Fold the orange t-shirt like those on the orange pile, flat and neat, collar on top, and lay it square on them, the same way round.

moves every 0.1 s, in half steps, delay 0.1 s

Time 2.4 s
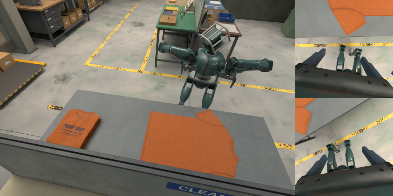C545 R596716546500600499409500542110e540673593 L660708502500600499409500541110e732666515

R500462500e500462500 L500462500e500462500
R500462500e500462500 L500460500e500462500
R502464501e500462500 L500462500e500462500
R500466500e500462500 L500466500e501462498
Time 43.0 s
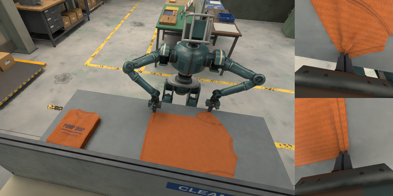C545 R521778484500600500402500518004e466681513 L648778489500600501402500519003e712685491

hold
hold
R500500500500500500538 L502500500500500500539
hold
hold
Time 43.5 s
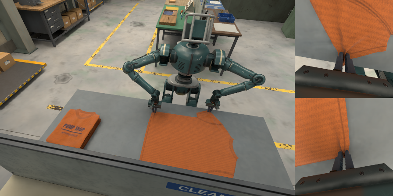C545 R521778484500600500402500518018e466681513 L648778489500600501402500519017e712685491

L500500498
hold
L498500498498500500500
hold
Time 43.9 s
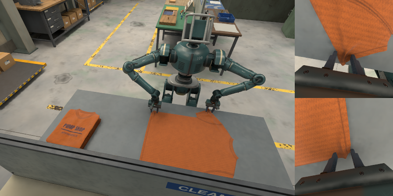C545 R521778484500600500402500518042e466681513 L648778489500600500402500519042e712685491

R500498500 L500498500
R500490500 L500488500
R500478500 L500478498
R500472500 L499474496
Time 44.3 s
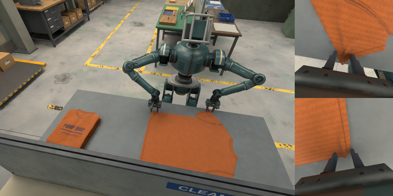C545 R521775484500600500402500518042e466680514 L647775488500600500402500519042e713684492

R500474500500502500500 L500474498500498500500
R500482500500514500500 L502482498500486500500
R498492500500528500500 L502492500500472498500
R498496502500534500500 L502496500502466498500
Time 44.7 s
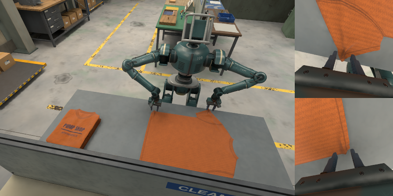C545 R521771484500600500404500529042e465678516 L648771488500600499400500508042e714683493

R498496502500534500500 L500496500500466500500
R498496502500534500500 L502496498500466500500
R499496504500534500500 L502496500500466500500
R499498504500534500500 L502498500500468500500
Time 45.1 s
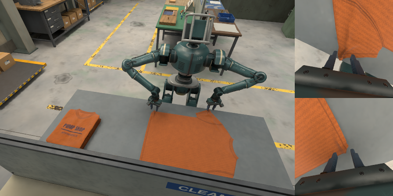C545 R520770485500600500415500553042e464679518 L648770488500600500402500481042e715683494

R498498502500534500500 L502498500500468500500
R498498502500532500500 L502498500500466500500
R496498503500532500500e499498504 L502498500500466500500
R497500505502534500500 L502498500500466500500
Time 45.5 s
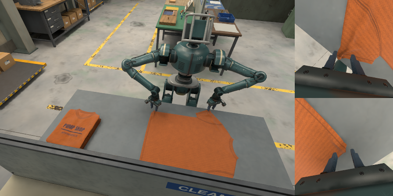C545 R520770486500600499432500573042e463680519 L648770488500600500410500457042e716683496

R498500502502534500500 L500500500500466500500
R498500502500534500500 L500500502500468500500
R498500502500534500500 L500500500500468500500
R498500502500532500500 L500500500500466500500
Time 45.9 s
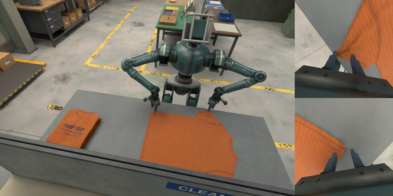C545 R519770486500600500454500589042e463681521 L649770488500600500424500435042e716683497

R498500502500532502500 L502500502500466500500
R498502502500534502500 L502500502500466500500
R498502502500534500500 L500502502500468500500
R498500500500532500500 L500502502500468498500
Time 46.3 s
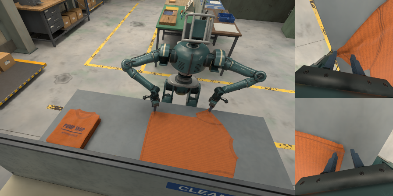C545 R519770487500600500478500598042e462682522 L649770488500600500444500417042e716683498

R498500502500532500500e498498502 L500502500500466498500e499498494
R498502502500534500500 L500502500500466500500
R498502500500534500500 L500502502500468500500
R498504502500534500500 L503502504500468500500
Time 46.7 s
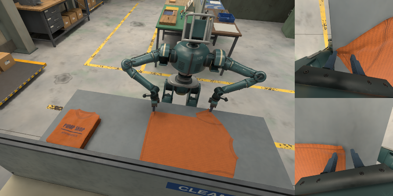C545 R519770487500600500504500600042e462682523 L649771489500600500467500406042e716684497

R498504502500530500500 L502502502500468500500
R498502500500518500500 L500502500500480500500
hold
R500500500
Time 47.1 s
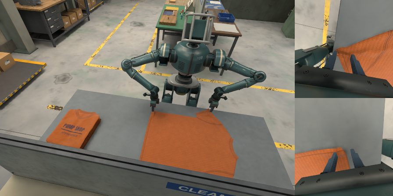C545 R518771487500600500519500598042e462683523 L649771489500600500482500402042e716684498

hold
R502500500500500500494 L498502502500500500496
R510504496 L497504509
R515508493 L494508513
R515510491 L492512514
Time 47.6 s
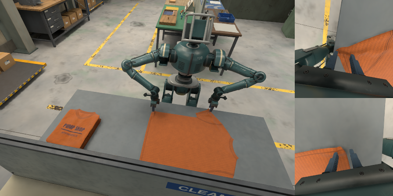C545 R520771487500600500519500598036e463684521 L648772490500600500482500402038e716685497

R515510491 L494512513502502502500
R511512494 L496510511
R508512497 L497512507
R506512497500500498500 L499512504
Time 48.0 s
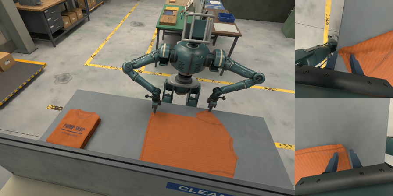C545 R522774485500600500519500598036e465686518 L647775493500600501481500402038e715687496

R504512497 L499512504
R502512500 L498512502
R502512500 L500512502
hold
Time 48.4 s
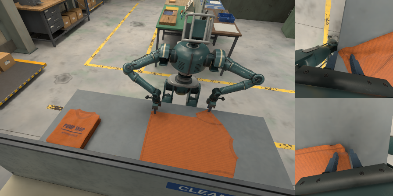C545 R523777485500600500519500598036e465687517 L647777493500600501481500402038e714688495

hold
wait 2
R500502500 L500502500
R500504500
R500504500 L500504500
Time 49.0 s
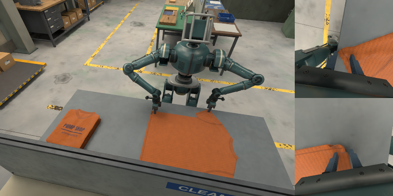C545 R523777485500600500519500598036e466688517 L647778493500600500481500402038e714688495

R500504500 L500506500
R500506500 L500506500
R500506500 L500504500
R500506500 L500504500
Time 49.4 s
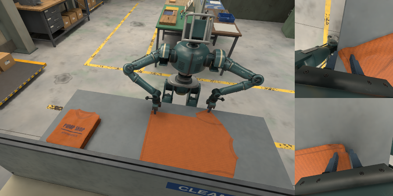C545 R523778485500600500519500598036e466688517 L647779493500600500481500402038e714689495

R500506500 L500506500
R500506500
hold
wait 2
R500506502502500500465 L500504500502500500490
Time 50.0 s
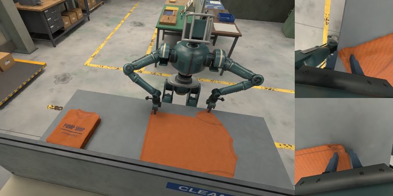C545 R523779485500600499519501598035e466688517 L647779493500600500481500402038e714689495

L500504500502500500490
L500504502502500500490
L500504502502500500490
L500504502502500500490
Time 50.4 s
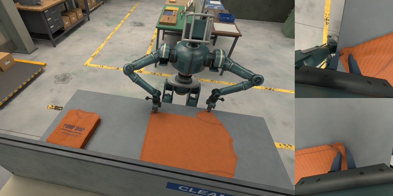C545 R523779484500600499519501598007e466688517 L647779493500600500481500402019e714689495

R499504504 L500504502502500500490
L502504502502500500491
R500506502 L502504502500500500495
L502506502500500498495
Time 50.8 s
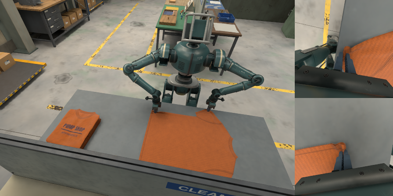C545 R523779484500600499519501598003e466688517 L647779493499600500481500402005e714689495

hold
L500504502502500500500
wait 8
L502506502
hold
L502504502
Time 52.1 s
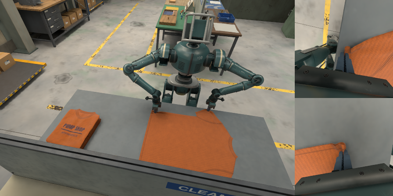C545 R523778484500600499519501598003e466688517 L647779493500600500481500402003e714689495

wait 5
L500506502
hold
hold
L502504502
hold
hold
hold
L500506500
hold
hold
L502504502
hold
hold
hold
L500506500
hold
hold
L502504502
hold
hold
hold
L500506500
hold
hold
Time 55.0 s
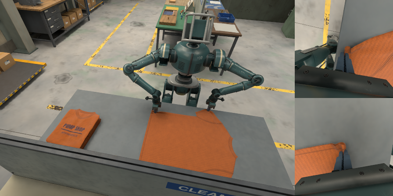C545 R523778484500600499519501598003e466688517 L647779493500600500481500402003e714689495

L502504502
hold
hold
hold
L500506500
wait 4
R500500500 L502498498
R498496498 L501492496
R497492496 L499488494
R499490496 L499484494
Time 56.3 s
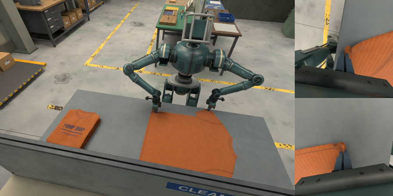C545 R523778484500600500519500598003e466688517 L647778493500600501481500402003e714689495

R499488496502500502500 L499484496
R499490496 L499486496
R499494496
hold
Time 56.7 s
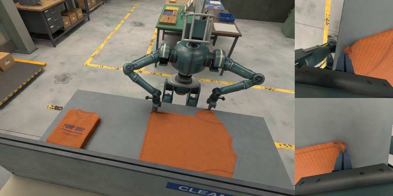C545 R523776483500600501519499598003e466687517 L647775491500600500481500402003e715687496

L500500500
hold
B499500500
B493500500
B480500500
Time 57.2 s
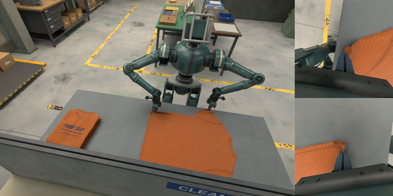C545 R523776484500600501519499598002e466687518 L647775492500600501481501402003e715687497

B466501500
B454501500
B446501500
B441501500
